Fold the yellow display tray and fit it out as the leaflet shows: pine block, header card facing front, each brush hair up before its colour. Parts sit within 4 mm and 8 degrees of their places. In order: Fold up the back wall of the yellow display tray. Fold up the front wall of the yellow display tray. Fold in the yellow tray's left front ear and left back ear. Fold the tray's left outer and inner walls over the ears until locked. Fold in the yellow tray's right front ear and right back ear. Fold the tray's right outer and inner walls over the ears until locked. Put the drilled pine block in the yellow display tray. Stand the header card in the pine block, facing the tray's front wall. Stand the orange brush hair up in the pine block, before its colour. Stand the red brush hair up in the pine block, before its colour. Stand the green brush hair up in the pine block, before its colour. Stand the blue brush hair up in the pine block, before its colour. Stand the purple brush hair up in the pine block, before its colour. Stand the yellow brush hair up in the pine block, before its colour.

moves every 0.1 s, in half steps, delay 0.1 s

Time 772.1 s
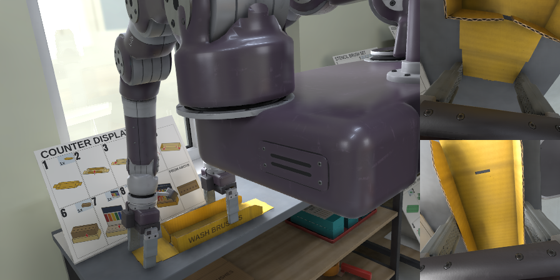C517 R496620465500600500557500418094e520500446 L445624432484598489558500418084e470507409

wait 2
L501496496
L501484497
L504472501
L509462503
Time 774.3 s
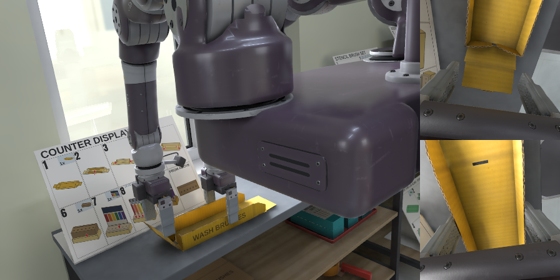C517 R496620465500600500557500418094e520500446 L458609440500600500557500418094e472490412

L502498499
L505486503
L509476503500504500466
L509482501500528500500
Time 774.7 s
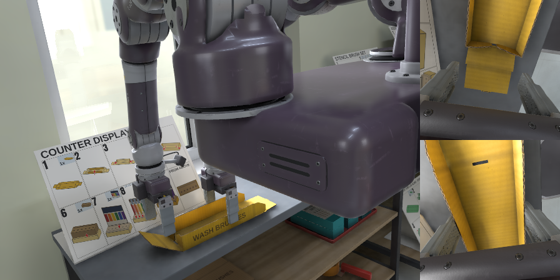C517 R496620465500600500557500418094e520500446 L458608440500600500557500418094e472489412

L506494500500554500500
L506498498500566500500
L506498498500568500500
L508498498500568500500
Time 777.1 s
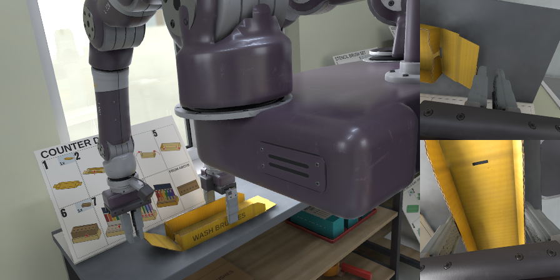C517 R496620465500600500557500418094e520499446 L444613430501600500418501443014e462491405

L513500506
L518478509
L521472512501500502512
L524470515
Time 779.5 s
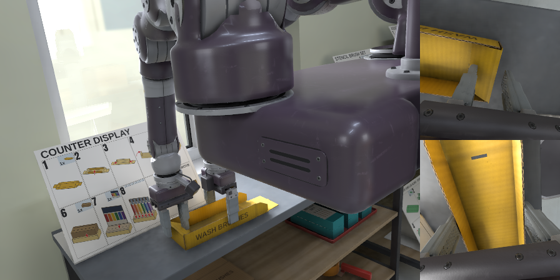C517 R496620465500600500557500418094e520499446 L467618446500600500418500443031e478499415

L496518493
L494514494497500505500
L494508494495500510491
L497502497493500511500
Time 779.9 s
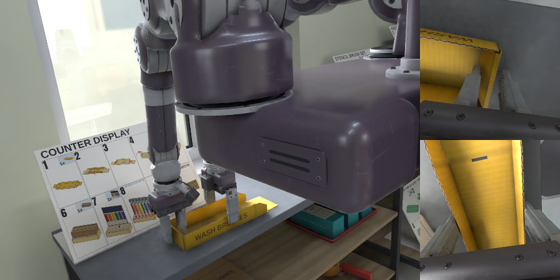C517 R496620465500600500557500418094e520499446 L465622445498600498418497443022e478503415

L499498496494500508493
L499498496496500506500
L499500496496500506491
L499500496
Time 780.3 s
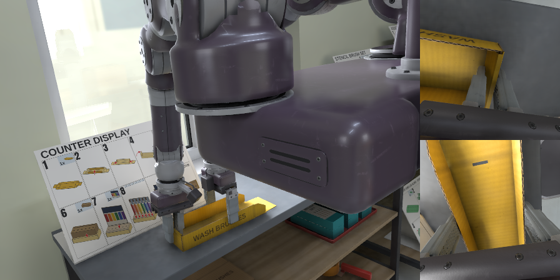C517 R496620465500600500557500418094e520499446 L465622445493600495418491443012e480504416

L499500496
L499502496
L499504496
L499508496501500502496
L499510496501500502508
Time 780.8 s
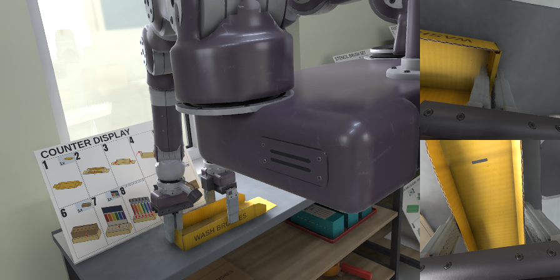C517 R496620465500600500557500418094e520499446 L464622445492599494418490443011e481504416

hold
hold
L499506496498500501500
hold
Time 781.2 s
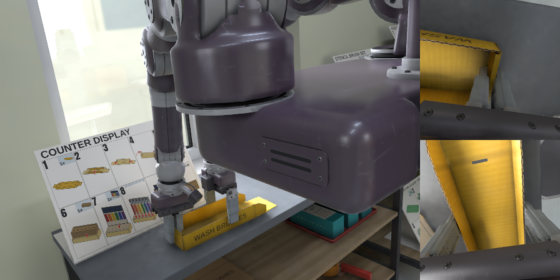C517 R496620465500600500557500418094e520500446 L464623445491599495418490443011e481505416

hold
hold
L499500496500500500511
L498490494500500500515
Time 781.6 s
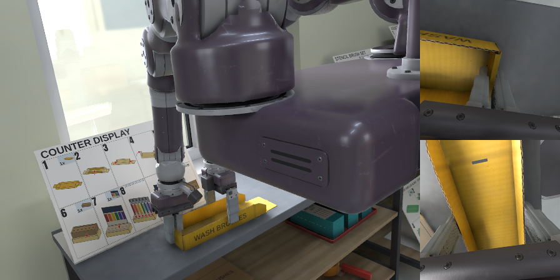C517 R496620465500600500557500418094e520500446 L464623445492599494418490443012e481505416

L499456498503500497500
L508428504506500492530
L540446527507500489500
L572486546505500490500
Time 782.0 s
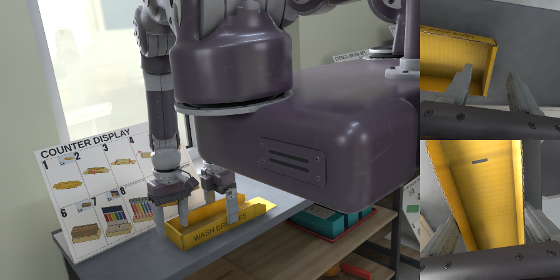C517 R496620465500600500557500418094e520499446 L466613446496600498418495443056e479496416

L562538541
L533574523503500497500
L514566506
R499494498 L504534501
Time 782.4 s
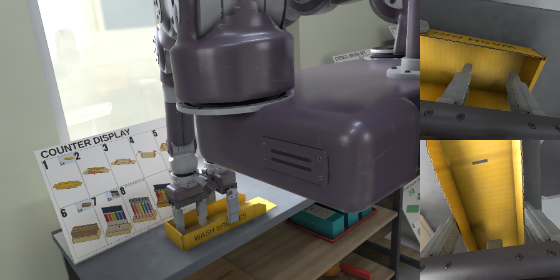C517 R496620465500600500557500418094e520499446 L476623453499600499418499443056e486504418

R499472498 L502512499
R507454502500502500500
R536464520500508500500
R567484539499514498500
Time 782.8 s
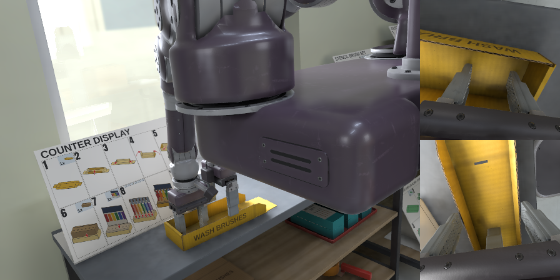C517 R498613466499600501555501417094e520494447 L476625453500600500418500443056e486508417

R582494547499518498500
R585496548500520500500
R585496548500518500500
R579496544499516498500
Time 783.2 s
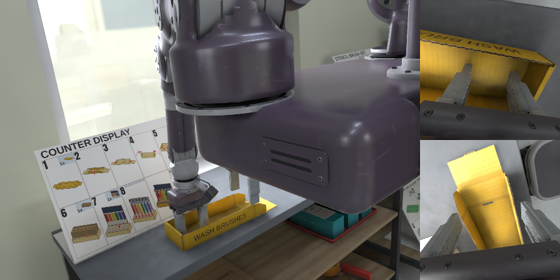C517 R515612476499600500544501410094e530490456 L476625453500600500418500443056e486508417

R548498526499512498500
R517500507
hold
hold
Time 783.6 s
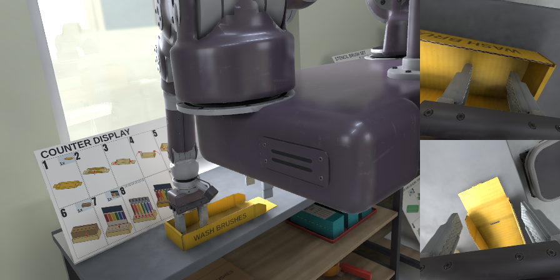C517 R524612481499600500537500407094e537489462 L476625453500600500418500443056e486508417

R500498500
hold
hold
R501496497
hold
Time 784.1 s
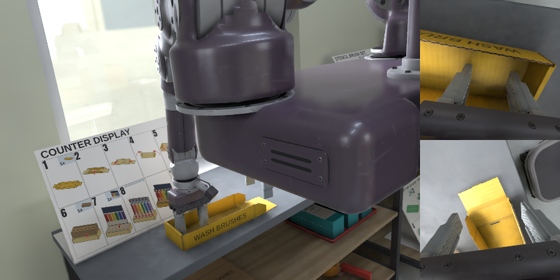C517 R524612481500600500537500407094e537489462 L476625453500600500418500443056e486508417

hold
R500500500
hold
R502518499
R503554497502498499500
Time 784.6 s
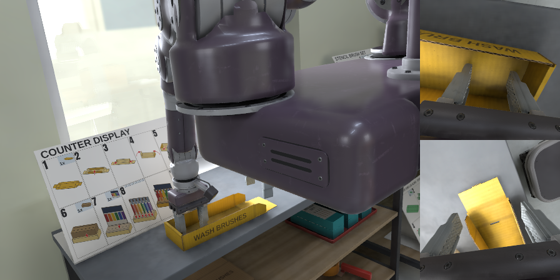C517 R524612481500600500537500407094e537489462 L476625453500600500418500443056e486508417

R499558504
R488528521
R481506521500494500500
R485500507500484500500
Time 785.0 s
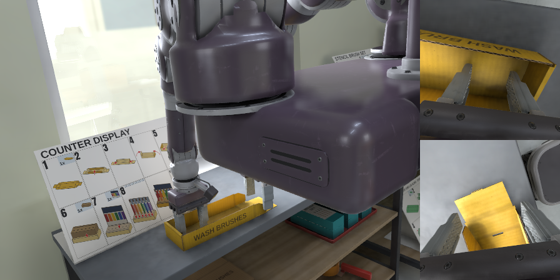C517 R523621483500600500538500408094e537499462 L476625453500600500418500443056e486508417

R488498495503476501500
R489498493503472501500
R493500490500478500476
R498500486
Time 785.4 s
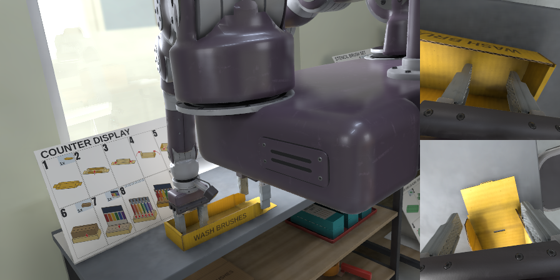C517 R520621483500600501553501415094e536500461 L476625453500600500418500443056e486508417

R498498486500498500460
R494498489500500500470
R486498488500500500486
R473500481
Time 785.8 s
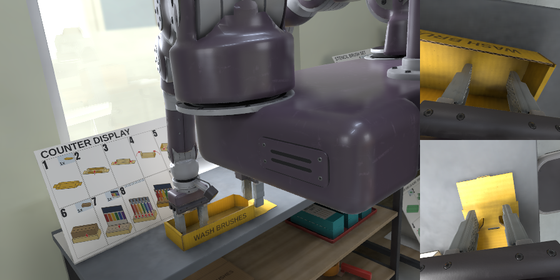C517 R519622481500600500557500418040e535499460 L476625453500600500418500443056e486508417

R467500477
R467498475
R470498478
R475500483
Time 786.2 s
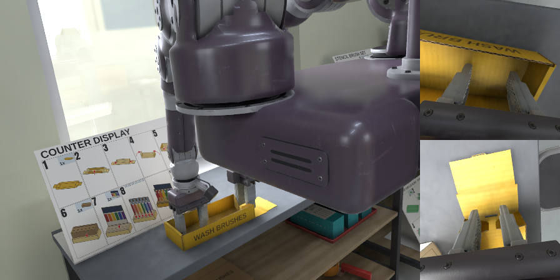C517 R513622476500600501557500418032e530500456 L476625453500600500418500443056e486508417

R483500487501500502516
hold
R497500497498500501527
hold
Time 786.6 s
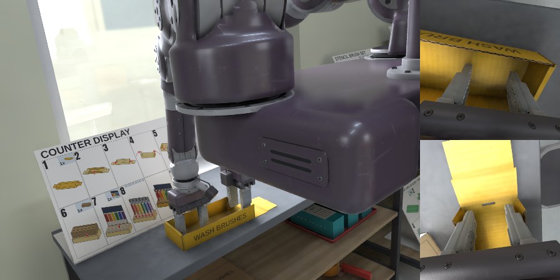C517 R509622474500600501557501418047e528500454 L476625453500600500418500443056e486508417

R500500500500500500500
hold
R508498504500500500490
R521498512500500500490
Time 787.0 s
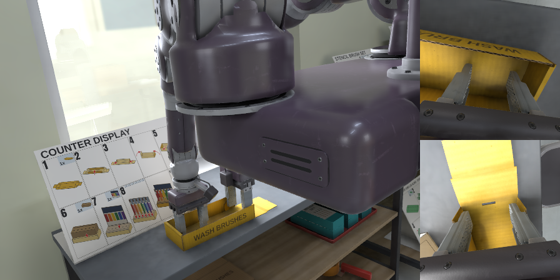C517 R509622474500600500557500418060e528500454 L476625453500600500418500443056e486508417

R537500524503500497495
R556502537506500492500
R569502545510500484540
R574500548515502476540
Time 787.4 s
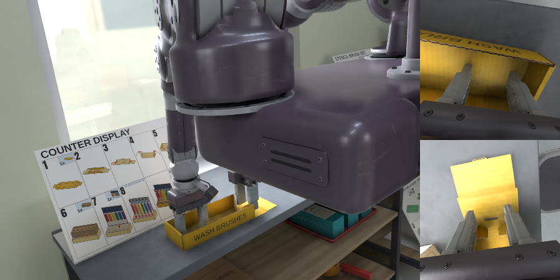C517 R517622479503600502557500418044e532500458 L476625453500600500418500443056e486508417

R557498538516502478535e509508510
R526498521e500504506
Re498504501
hold
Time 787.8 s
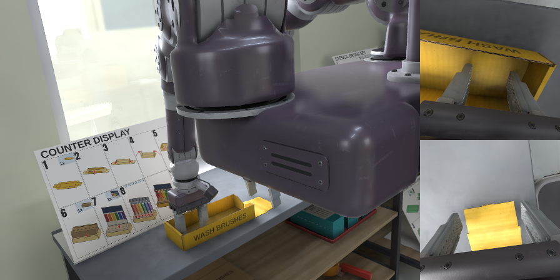C517 R528623487515598510556500417094e535501460 L476625453500600500418500443056e486508417

hold
hold
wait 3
R501498497
hold
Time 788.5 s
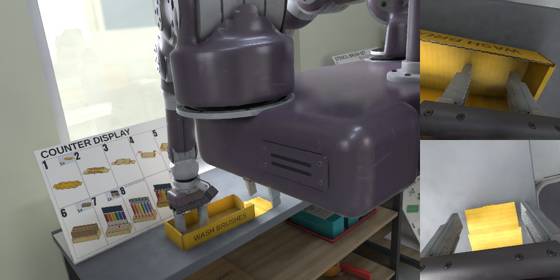C517 R528622487516598511556500417094e535501460 L476625453500600500418500443056e486508417

hold
hold
R500508500
R502518499
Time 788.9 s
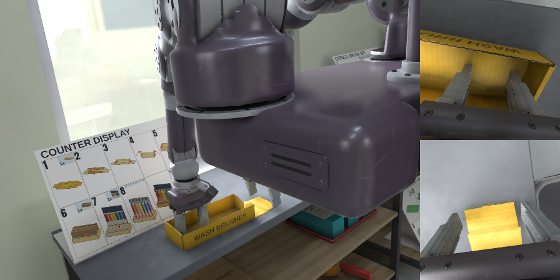C517 R528623487516598511556500417094e535501460 L476625453500600500418500443056e486508417

R502516499
R500508500
R500506500
R500506500502498499487
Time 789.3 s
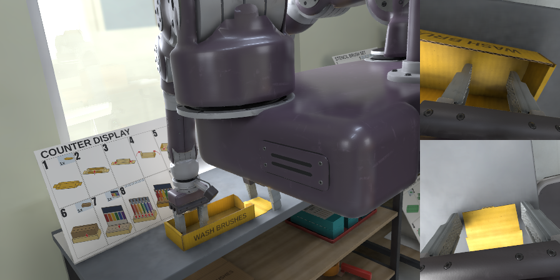C517 R529625487516598510556499417094e535504460 L476625453500600500418500443056e486508417

hold
R500506500503500501500
hold
hold
hold
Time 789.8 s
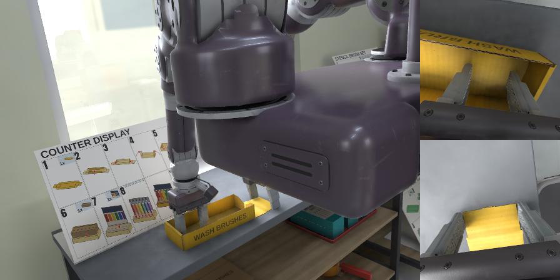C517 R529625487516598510557499418084e535504460 L476625453500600500418500443056e486508417

R500496500
R500486500
R497472497
R492464496501500502500
R487462492497500505500
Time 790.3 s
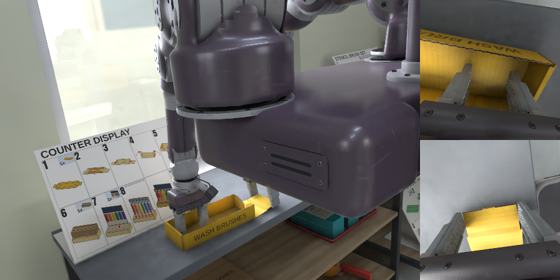C517 R528622487516598511557500418084e535501460 L476625453500600500418500443056e486508417

R484462488493500511500
R478466484490500514500
R475470483490500516500
R473476481490500516500
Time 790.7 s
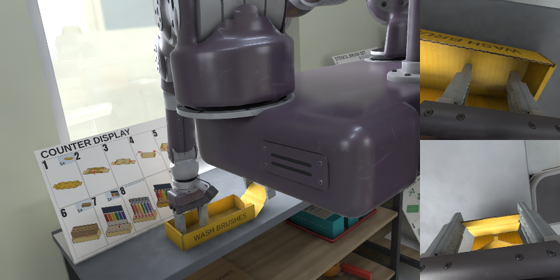C517 R525614484509599506557500418084e534492461 L476625453500600500418500443056e486508417

R470480480492500513500
R469486476
R470488478
R481492485
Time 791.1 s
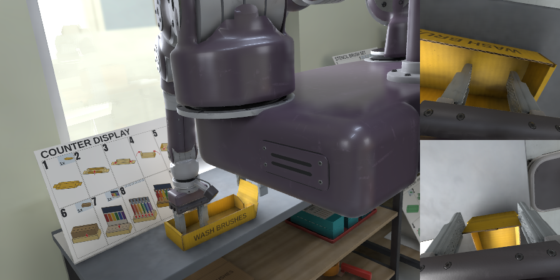C517 R519611481501600501557500418084e533488461 L477625453500600500418500443056e486508417

hold
R499496498499500503500
hold
hold
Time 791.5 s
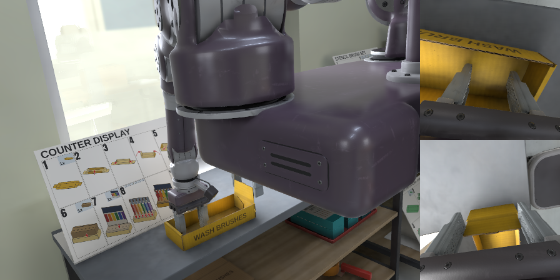C517 R516610478500600501557500418082e531487459 L477625453500600500418500443056e486508417

R499500498500500500513
hold
hold
hold
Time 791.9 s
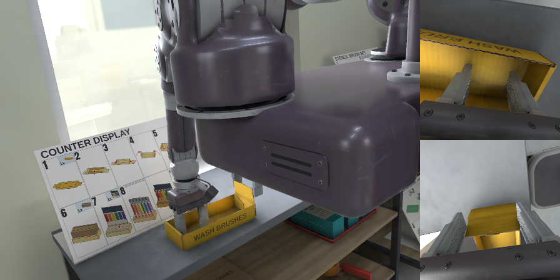C517 R516610478500600501556500417081e531487459 L477625453500600500418500443056e486508417

hold
hold
R499498498
R496488495
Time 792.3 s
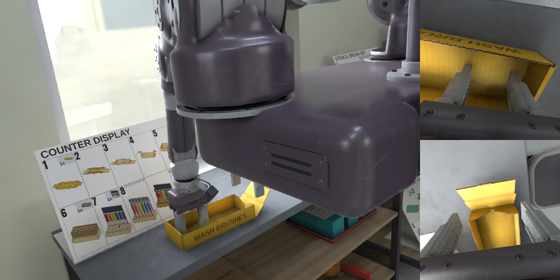C517 R516610478500600500556500417094e531487459 L477625453500600500418500443056e486508417

R493478492500504500466
R494482494500528500500
R496494495500554500500
R498498494498566501500
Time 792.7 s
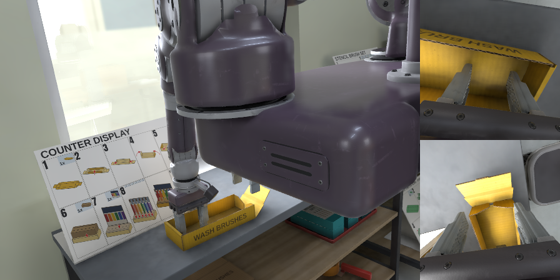C517 R515607477500600501548501413060e531484458 L477625453500600500418500443056e486508417

R500498494498568501500
R500498494500568500500
R498500494500568500500
R500500494500566500500
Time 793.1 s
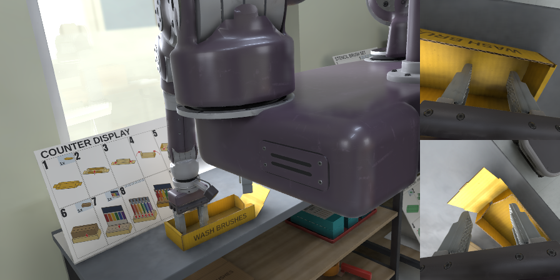C517 R515607476500600500499500400060e530484458 L477625453500600500418500443056e486508417

R500500494500566500500
R499498492498568501500
R499498492498568501500
R500498494500568500500
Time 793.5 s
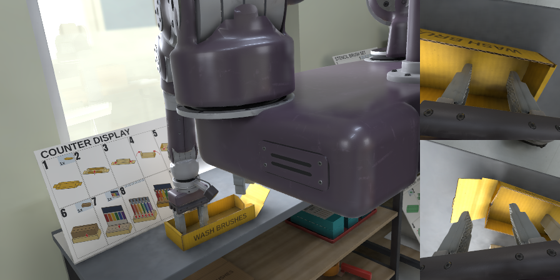C517 R514607475500600500449500414060e530484457 L477625453500600500418500443056e486508417

R499498496500562500500
R499498496500538500500
hold
hold
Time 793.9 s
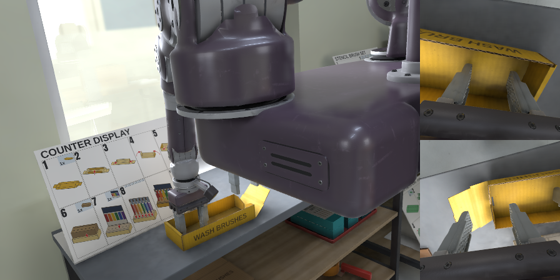C517 R514607474501600500418500443060e530484457 L477625453500600500418500443056e486508417

hold
R536498528500502500460
R571498557501502502460
R585498567501502502462
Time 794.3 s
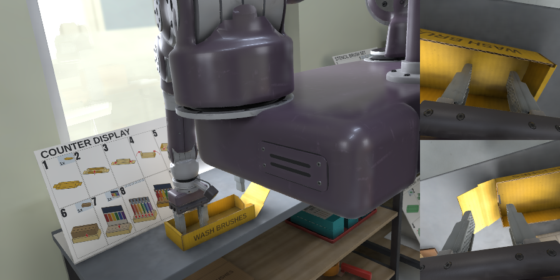C517 R520606479500600500417500444036e532483459 L477625453500600500418500443056e486508417

R581506562
R553544540
R522572516
R500546500
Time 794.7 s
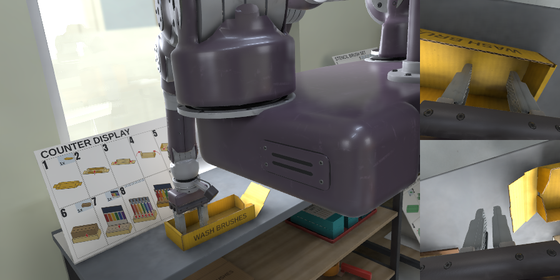C517 R533613489499600499417499445014e544488468 L477625453500600500418500443056e486508417

R489500493
R484478488
R481474485500500500512
R478472484
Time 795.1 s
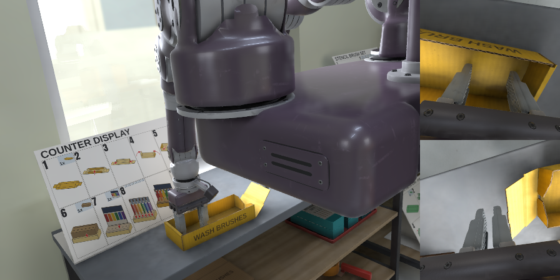C517 R531614488500600500417500445014e543492467 L477625453500600500418500443056e486508417

R475468483500500500514
R470470480
R467474477500500500513
R470482478
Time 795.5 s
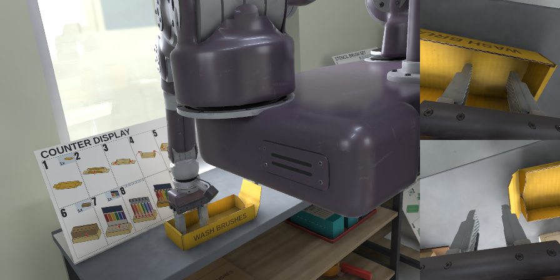C517 R525607484500600500417500445050e539485464 L477625453500600500418500443056e486508417

R472488479
R470494480
R470500480
R470506480
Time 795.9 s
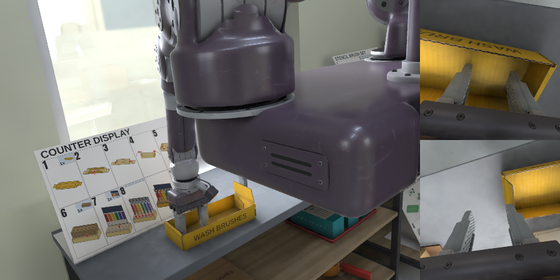C517 R519605480500600500417500445050e534483461 L477625453500600500418500443056e486508417

R473512481
R478520484
R481524485
R486526488
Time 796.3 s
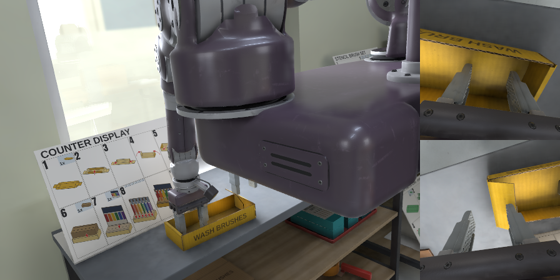C517 R513609477500600500417500445050e530486458 L477625453500600500418500443056e486508417

R491524492
R492516494
R492512494500500500496
R494516494
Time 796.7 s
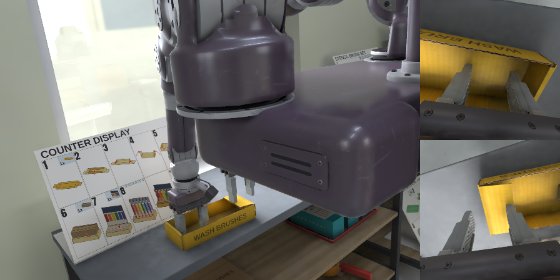C517 R511614475500600500417500445050e528491456 L477625453500600500418500443056e486508417

R498522494500500500494
R501524497
R504524501500500500491
R505520503
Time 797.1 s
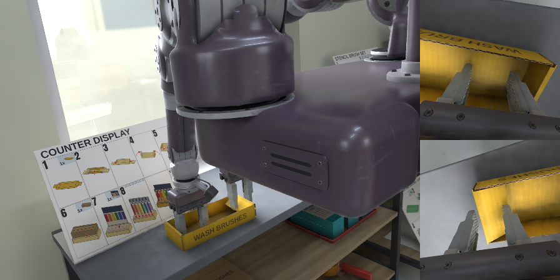C517 R510619475500600500417500445031e528496456 L477625453500600500418500443056e486508417

R508516504
R507514502503500497500
R505510503506500492491
R503504501507500489500
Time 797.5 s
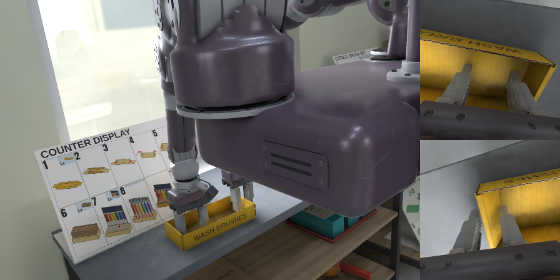C517 R512623475502600501417502445022e529500456 L477625453500600500418500443056e486508417

R504500501508500491492
R504500501504500494500
R504502501503500495491
R504502501
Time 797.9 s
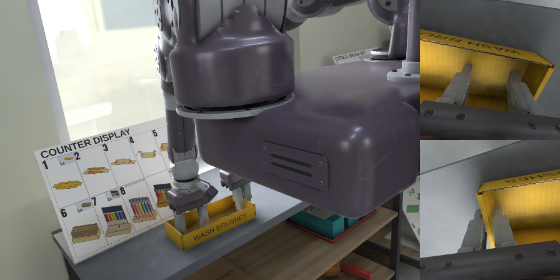C517 R512622476507600505417508445017e527501454 L476625453500600500418500443056e486508417

R502502499
R502504499
R503506501
R502508499
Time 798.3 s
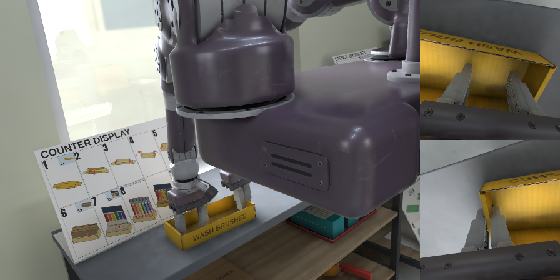C517 R513622476508600506417510445011e527501454 L476625453500600500418500443056e486508417

R502510499
hold
hold
R503504501502500499511
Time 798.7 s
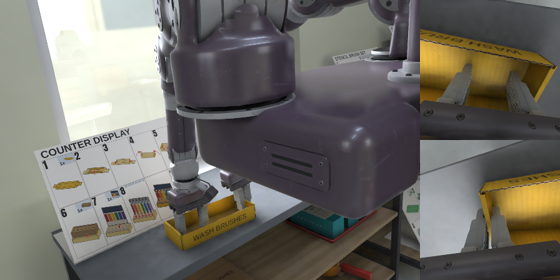C517 R513623476508600506417510445011e527502454 L476625453500600500418500443056e486509417

R503494501500500500515 L501498497
R500458500497500505500 L501460497
R501422496494496508510 L501416496500502500538
R508416479496474506500 L503406476500522500500
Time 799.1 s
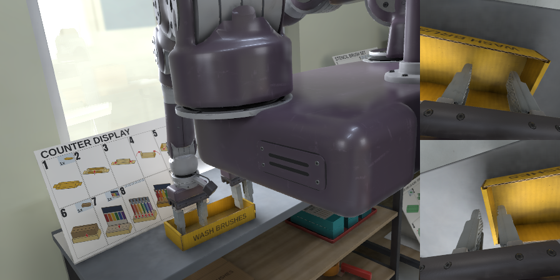C517 R513617477506600504417507445036e527498455 L476619453500600500418500443059e486504418

R514426464496452501500 L505420456498546501500
R514432460497442499500 L504436442498560501500
R514434460497440499500 L503446436497566499500
R514432460497438499500 L502450434497570499500
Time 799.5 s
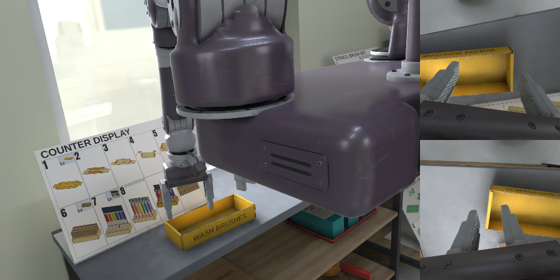C517 R516601470503600503442504419036e528479453 L477603443500600501403500476094e485484416

R516432459497438499500 L504452436498570501500
R518434458497440499500 L506450435498568501500
R518434458497440499500 L506450433498568501500
R516434457497438499500 L504450434497570499500
